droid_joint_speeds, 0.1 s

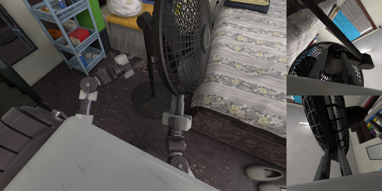R joints -5 11 -51 108 28 36 -39, 420 20 714, 66 30 69, 8 88 -47, 20. L joints 5 19 24 110 -50 0 -30, 581 253 707, 86 -50 13, 12 43 89, 38. Torso joints 409. Camera 117 31 1108, 50 24 -83, 43 -90 0

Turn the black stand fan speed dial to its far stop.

[0.00, 0.00, 0.00, 0.00, 0.00, 0.00, 0.00, 1.00, 0.02, 0.01, -0.02, 0.01, 0.01, -0.02, 0.02, 0.63, 0.000]
